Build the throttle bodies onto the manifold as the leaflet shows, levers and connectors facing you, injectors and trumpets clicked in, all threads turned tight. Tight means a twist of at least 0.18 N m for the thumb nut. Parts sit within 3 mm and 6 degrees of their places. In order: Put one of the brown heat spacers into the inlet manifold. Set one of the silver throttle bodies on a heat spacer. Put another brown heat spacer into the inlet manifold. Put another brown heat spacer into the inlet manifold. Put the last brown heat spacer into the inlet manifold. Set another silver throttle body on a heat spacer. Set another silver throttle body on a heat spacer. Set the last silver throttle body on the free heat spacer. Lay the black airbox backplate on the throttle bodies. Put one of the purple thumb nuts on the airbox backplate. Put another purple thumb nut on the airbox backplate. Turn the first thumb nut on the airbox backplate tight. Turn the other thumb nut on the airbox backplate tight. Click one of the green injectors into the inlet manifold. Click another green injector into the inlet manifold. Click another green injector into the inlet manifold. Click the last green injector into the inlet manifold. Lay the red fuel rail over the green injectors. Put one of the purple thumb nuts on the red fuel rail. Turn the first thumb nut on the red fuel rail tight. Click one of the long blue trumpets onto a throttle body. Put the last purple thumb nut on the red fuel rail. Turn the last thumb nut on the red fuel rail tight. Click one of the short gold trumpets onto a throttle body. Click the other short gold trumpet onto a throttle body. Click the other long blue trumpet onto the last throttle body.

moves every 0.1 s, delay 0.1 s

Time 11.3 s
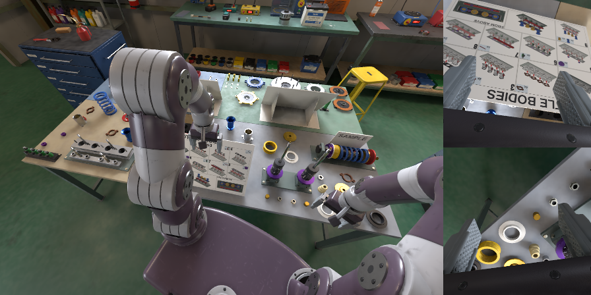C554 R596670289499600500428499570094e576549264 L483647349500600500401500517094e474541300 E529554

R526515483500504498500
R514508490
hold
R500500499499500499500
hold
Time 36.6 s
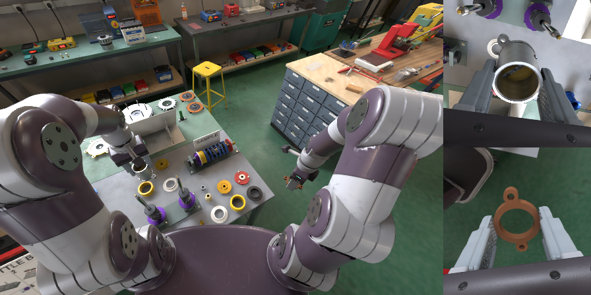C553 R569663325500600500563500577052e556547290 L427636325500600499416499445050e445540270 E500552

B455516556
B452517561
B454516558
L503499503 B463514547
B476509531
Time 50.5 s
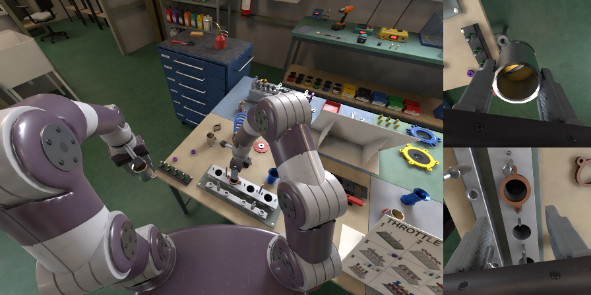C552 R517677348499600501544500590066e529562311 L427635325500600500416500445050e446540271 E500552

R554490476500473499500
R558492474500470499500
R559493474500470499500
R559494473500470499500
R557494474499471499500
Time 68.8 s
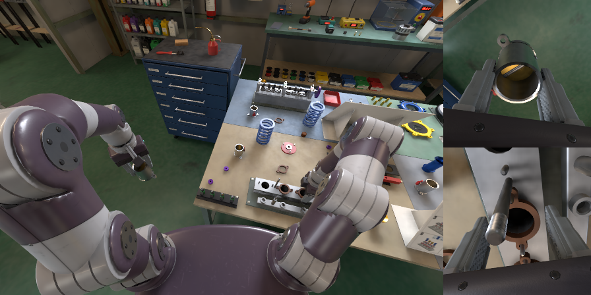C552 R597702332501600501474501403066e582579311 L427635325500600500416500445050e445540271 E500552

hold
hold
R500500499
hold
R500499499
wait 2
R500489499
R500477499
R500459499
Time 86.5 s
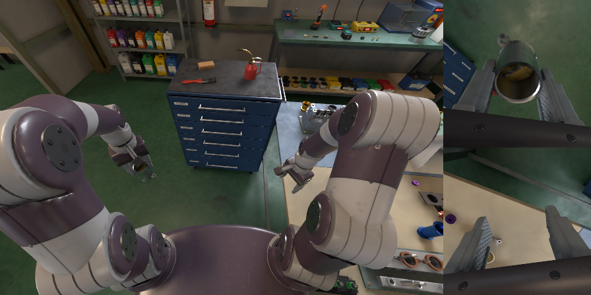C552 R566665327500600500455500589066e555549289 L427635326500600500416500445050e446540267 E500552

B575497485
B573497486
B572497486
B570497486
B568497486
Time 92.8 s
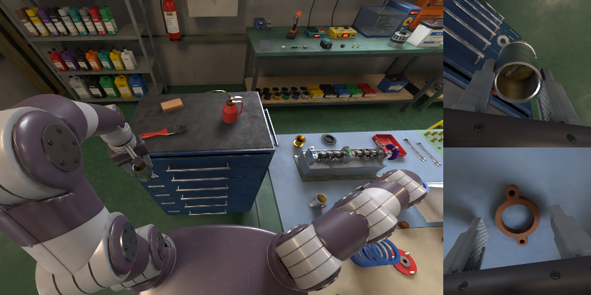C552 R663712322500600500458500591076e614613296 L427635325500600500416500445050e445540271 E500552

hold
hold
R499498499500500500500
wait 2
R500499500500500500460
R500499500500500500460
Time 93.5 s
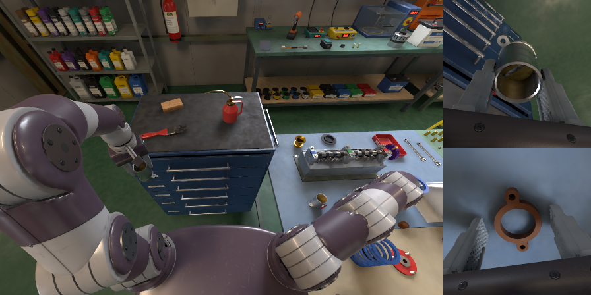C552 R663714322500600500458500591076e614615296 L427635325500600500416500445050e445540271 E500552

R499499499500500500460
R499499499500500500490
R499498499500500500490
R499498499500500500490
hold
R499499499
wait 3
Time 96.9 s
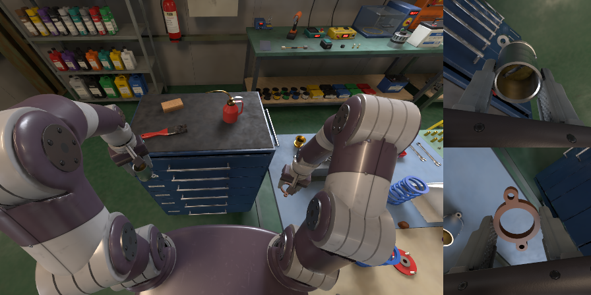C552 R567674326500600500407500537052e557554297 L427636326500600500416500445050e446540271 E500552

hold
hold
hold
B496500501
B484500504
B468501507
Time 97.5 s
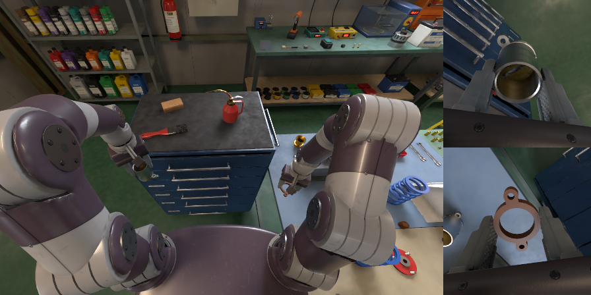C553 R566674325500600500407500537052e557554295 L427636325500600499416499445050e446540268 E500552

B455501510
B451501511
B457500510
B470500507
hold
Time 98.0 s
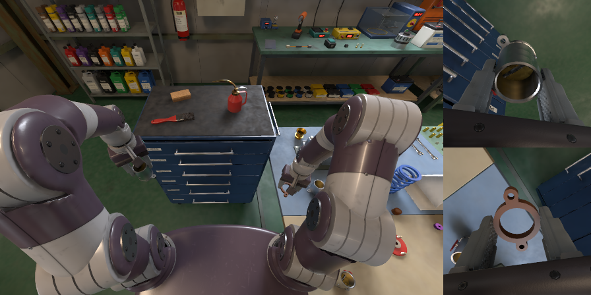C552 R567673327500600501407500537052e558554302 L427635327500600501416500445050e446540275 E500552

hold
hold
hold
hold
hold
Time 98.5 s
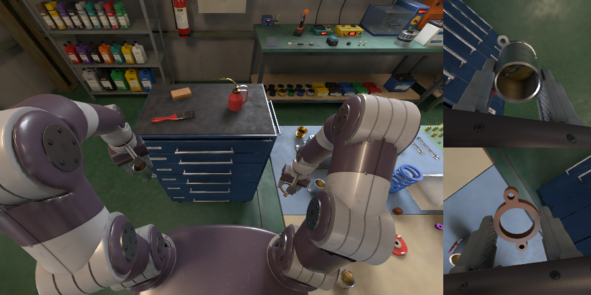C553 R567674326500600500407500537052e557554296 L427636325500600499416500445050e446540270 E500552

hold
hold
hold
hold
R501499498500501500500
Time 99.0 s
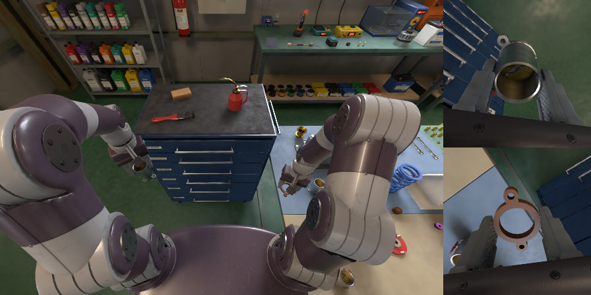C552 R567674326500600500407500537052e557554297 L427636325500600500416500445050e446540270 E500552

R508499493500507500500
R517498487500516500500
R529497478500528500500
R539497470500538500500
R545497466499544499500
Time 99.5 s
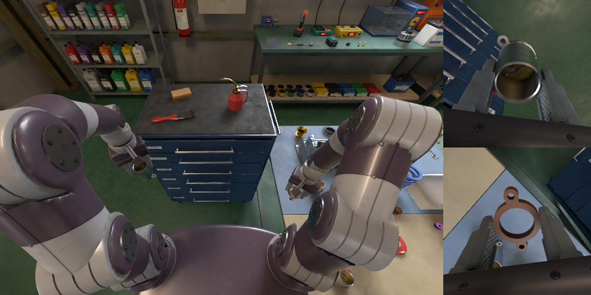C552 R578673318499600501427498569052e564553292 L427636325500600500416500445050e446540271 E500552

R547496464499545499500
R546496464499545499500
R544497463499546499500
R540497461498546499500
R536497458498545499500
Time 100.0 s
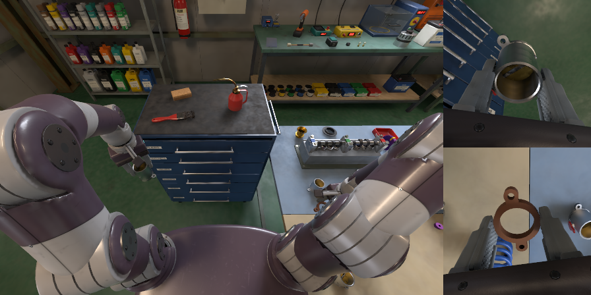C552 R599672301499600502494498600052e574553283 L427635326500600500416500445050e446540271 E500552

R532496455498545499500
R529496453499545499500
R526496451499546499500
R525497450498546500500
R525497451498545500500
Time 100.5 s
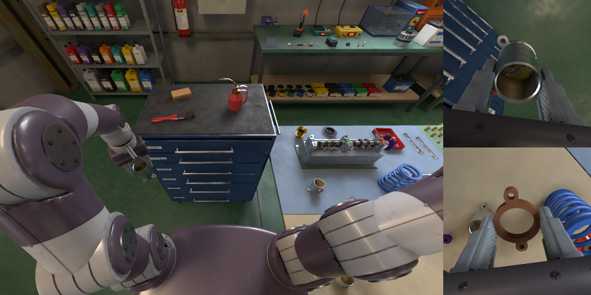C552 R617670275500600502575499566052e583553267 L427635326500600500416500445050e446540271 E500552

R524497451498545500500
R524497451498545500500
R525496450499545500500
R525496450499545499500
R524497450498546500500
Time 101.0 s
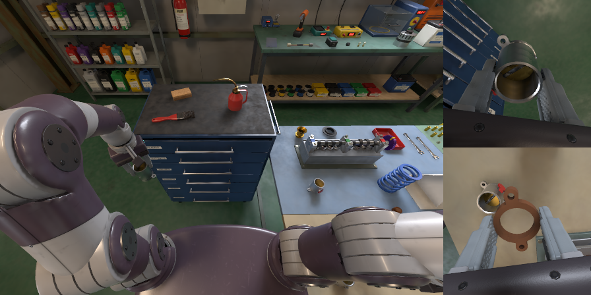C552 R628668251499600502600501498052e588555256 L427635326500600500416500445050e445540271 E500552

R524497451498546500500
R525497451498545500500
R525497450499545500500
R525497450499546500500
R525497451498546499500
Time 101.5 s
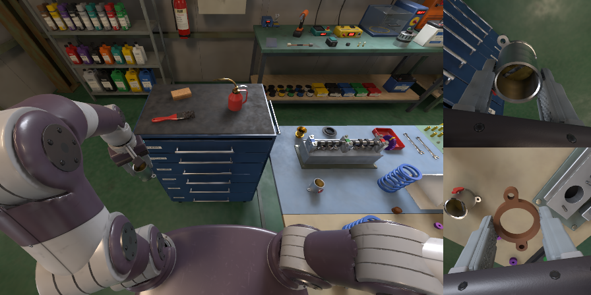C552 R643667223499600501559502420052e596563240 L427635326500600500416500445050e445540271 E500552

R524498453498543499500
R520505460499537500500
R515515468499530500500
R509528480499519500500
R504538490499509499500
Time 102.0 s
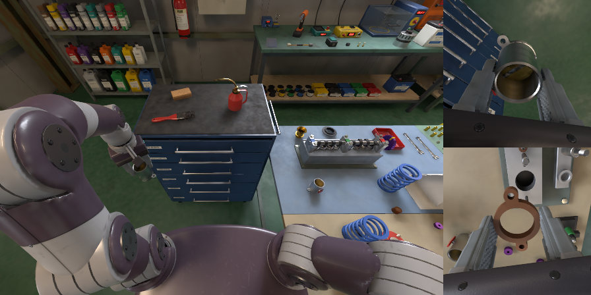C552 R652673204499600501503501400052e603575229 L427635326500600500416500445050e445540272 E500552

R501543498499503499500
R500541500499501499500
R499531501
R499520501
R499509501
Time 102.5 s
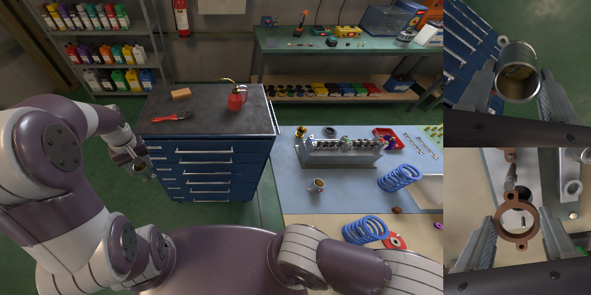C552 R653690203500600500500500400052e607586227 L427635326500600500416500445050e445540271 E500552

hold
R499499501
hold
hold
hold
R499499501
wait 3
R503503498
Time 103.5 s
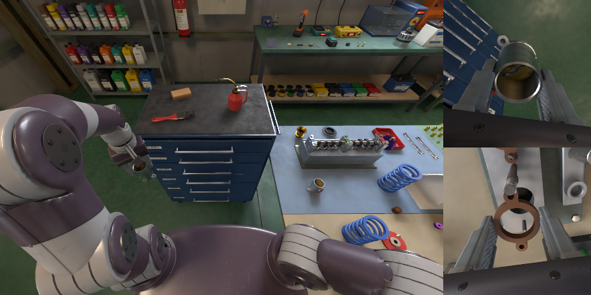C552 R653692204500600500501500400052e608588227 L427635326500600500416500445050e445540271 E500552

R506507496499500499500
R504508496
R501507499
R499509500
R499511501
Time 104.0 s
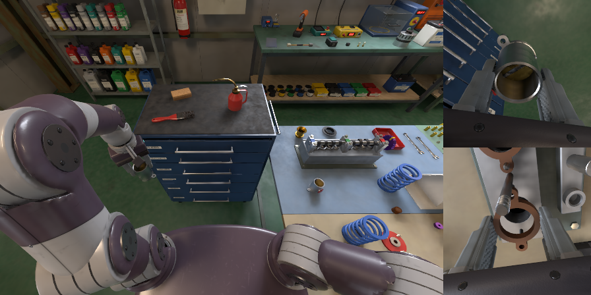C552 R654696202501600499501499400052e609591226 L427635326500600500416500445050e445540271 E500552

R499513501
R499512500
R499508500
hold
hold
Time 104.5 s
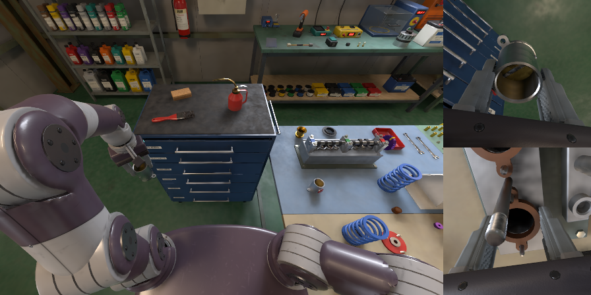C552 R655702202501600499501499400052e610596225 L427635326500600500416500445050e445540271 E500552

hold
R499500501500500500514
hold
hold
hold
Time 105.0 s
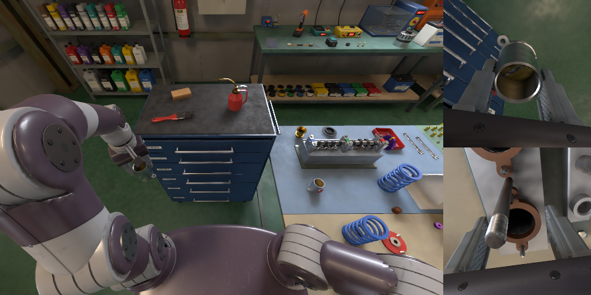C552 R655702202501600499501499400066e610596225 L427635326500600500416500445050e445540271 E500552

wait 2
R499487500
R500474500
R500458501
R499448502500499500500
R497448510500495500500
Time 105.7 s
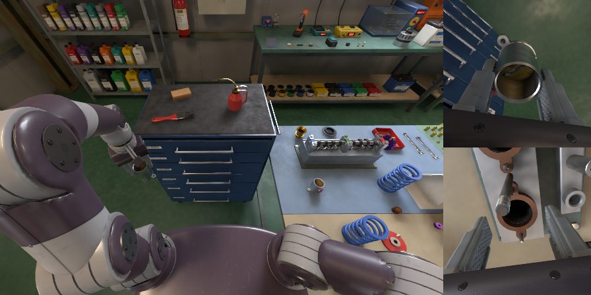C552 R654693202501600499500499400066e608589226 L427635326500600500416500445050e445540271 E500552

R494456520500490500508
R490471536500482501500
R486484549500475501500
R484493558501470501500
R483497561501468501500
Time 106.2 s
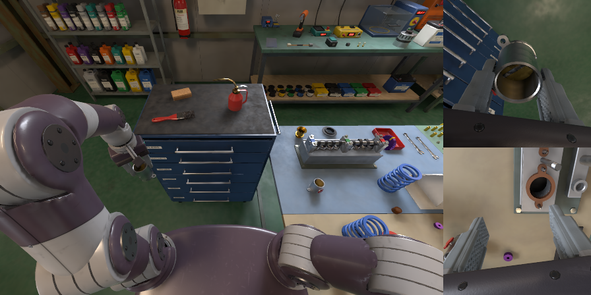C552 R651674216502600499525498403074e602571236 L427635326500600500416500445050e445540271 E500552

R482498561500468501500
R482498560500468501500
R482498561501468501500
R482499562501468501500
R482499562501468501500
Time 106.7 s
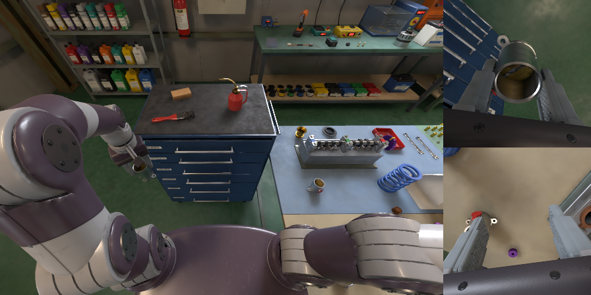C552 R642673247501600499574498433074e597563253 L427635326500600500416500445050e445540271 E500552

R482499562501467501500
R482498562501467501500
R483499562501467501500
R483499561501468501500
R483499560502468501500
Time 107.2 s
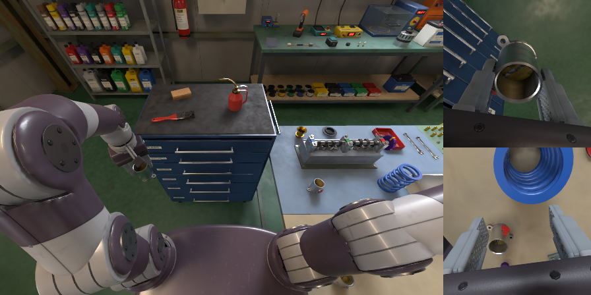C552 R634672280501600498599499485074e593560271 L427635326500600500416500445050e445540271 E500552

R483499560502468501500
R483499561501468501500
R483498562501467500500
R482498562501467501500
R482499562502467501500
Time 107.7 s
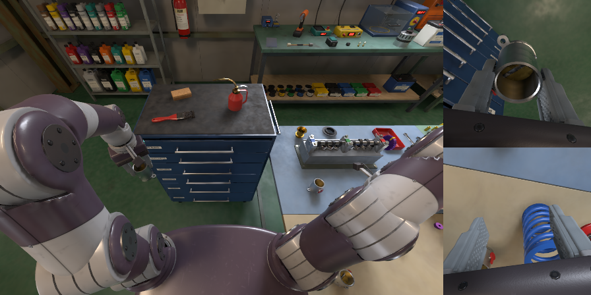C552 R625672312501600499591500542074e588562288 L427635326500600500416500445050e445540271 E500552

R483500561502468501500
R485502557501470500500
R486507550501474500500
R490520534501482501500
R494532518501490501500
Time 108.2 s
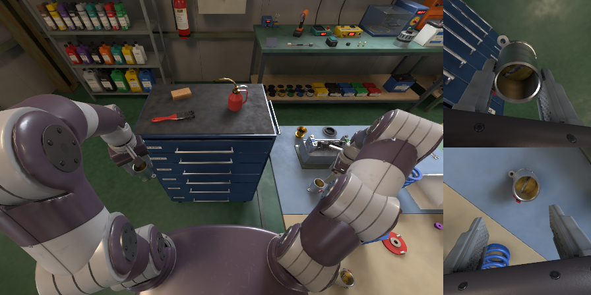C552 R617673342501600499555501583074e584569304 L427635325500600500416500445050e446540271 E500552

R497531507502495500500
R499522501
R499511499
hold
hold
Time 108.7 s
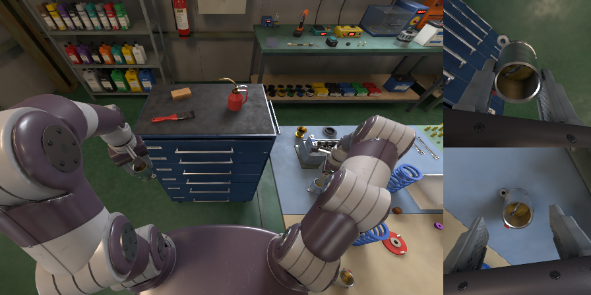C552 R615686347500600500547500588074e586578310 L427635325500600500416500445050e445540270 E500552

hold
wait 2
R500499498
hold
R500499498
hold
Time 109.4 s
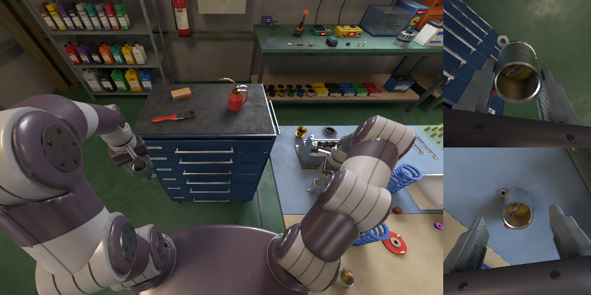C552 R616686347500600500547500588074e586578310 L427635325500600500416500445050e445540271 E500552

hold
hold
R502505497
R505512495
R508520493
R510525492
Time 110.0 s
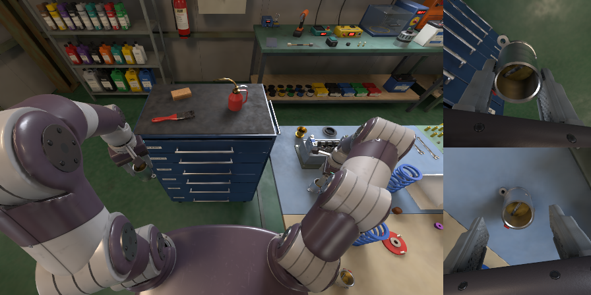C552 R617688346500600500547500588074e587580310 L427635325500600500416500445050e446540271 E500552

R507526493499500500500
R502523496
R499520499
R499517499
R499510499
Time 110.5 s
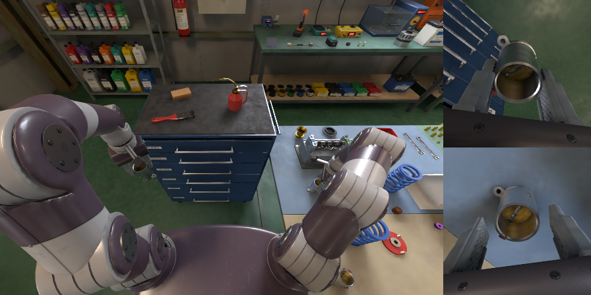C552 R620701344499600499547501588074e591590312 L427635325500600500416500445050e445540271 E500552

hold
hold
hold
hold
R500499499501500500460
R500499499501500500460
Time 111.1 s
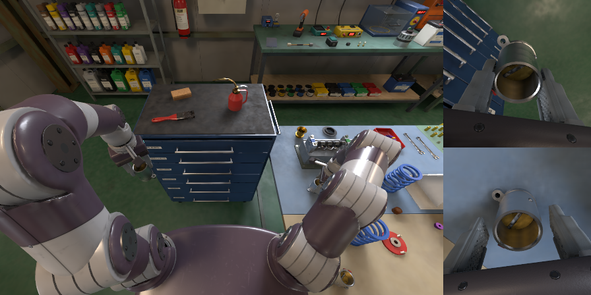C552 R620704344500600499547501588074e592592313 L427635325500600500416500445050e446540271 E500552

R500499499500500500460
R499499499500500500490
R499499500500500500490
R499499499500500500490
hold
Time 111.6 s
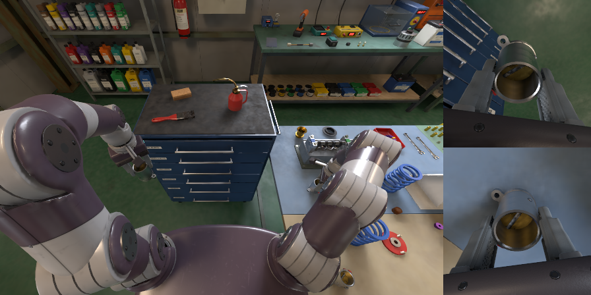C552 R620704344500600500547501588050e592592313 L427635325500600500416500445050e445540271 E500552

hold
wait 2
R500489500
R500477500
R499461499
R495452498500499500500
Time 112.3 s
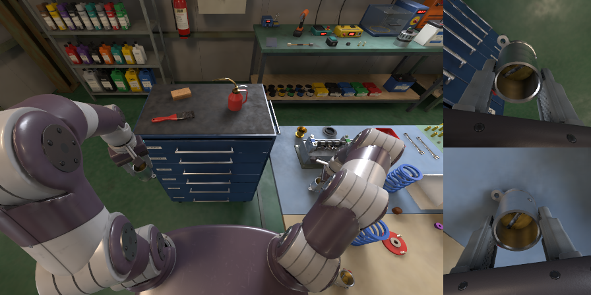C552 R619700344500600500547500588050e591589311 L427635325500600500416500445050e445540270 E500552

R485451495500497500500
R474457491500494500500
R462467486500492500500
R453475483499490501500
R447478482499489501500
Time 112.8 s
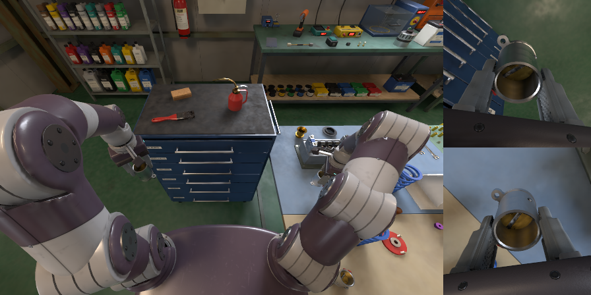C552 R610679340501600501540499592050e581569305 L427635325500600500416500445050e445540271 E500552

R446479481499488501500
R446480481500488501500
R447480481500489501500
R449481482499489501500
R453482483499490501500
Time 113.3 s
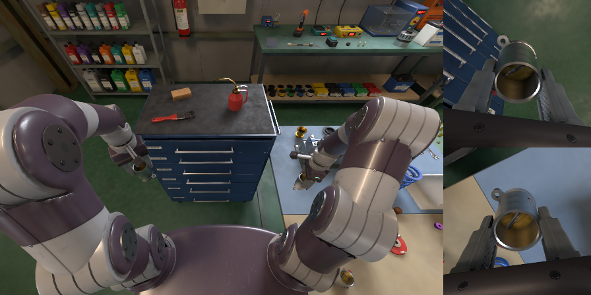C552 R583669331501600501521499598050e564555296 L427635325500600500416500445050e446540271 E500552

R465487487500492501500
R479492491500495501500
R490496495
hold
hold
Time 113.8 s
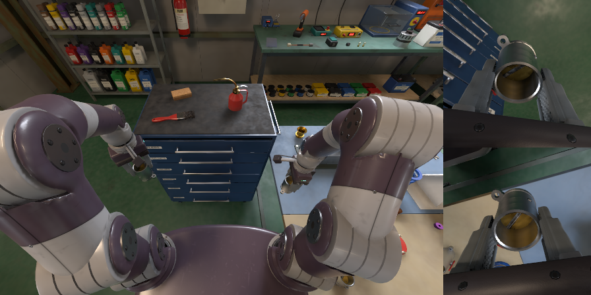C552 R567663326501600500509500600050e554549289 L427635326500600500416500445050e446540271 E500552

hold
hold
B496500499
B490500498
B483499496
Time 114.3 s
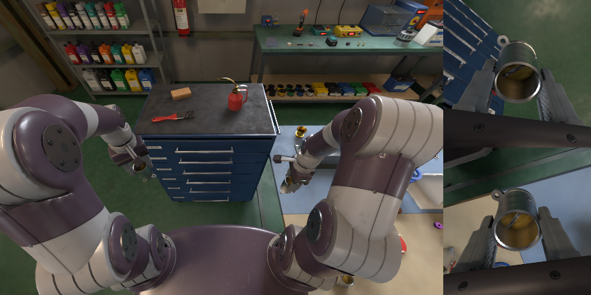C553 R567663325500600500509500600050e554549287 L427636325500600499416500445050e446540269 E500552

B475498494
B467498492
B461499491
B455498489
B450498488
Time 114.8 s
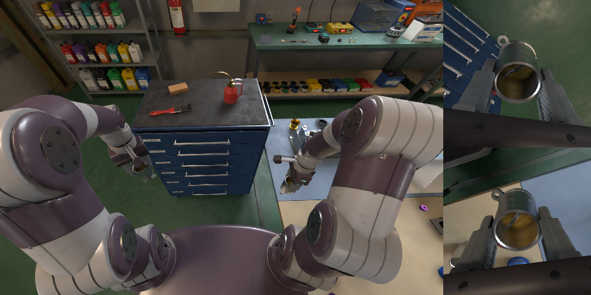C552 R567663325500600500509500600050e554549290 L427635325500600500416500445050e445540272 E500552

B444498487
B439498486
B435497484
B432497484
B429497483
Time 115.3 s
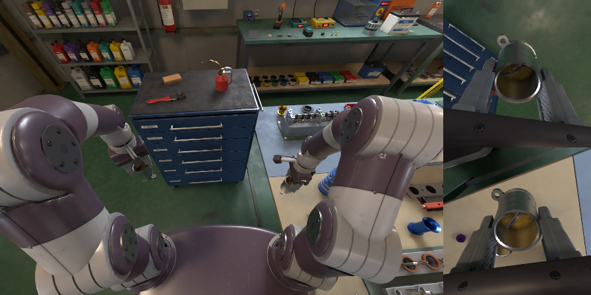C552 R567663326500600500509500600050e554549288 L427635325500600500416500445050e446540271 E500552

B427498483
B426498482
B425497482
B426497482
B427497483
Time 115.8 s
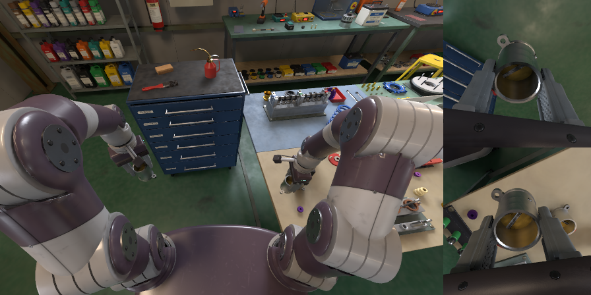C552 R567663326500600500509500600050e554549293 L427636325500600500416500445050e445540274 E500552

B429498483
B432498484
B435498485
B439497486
B443497486
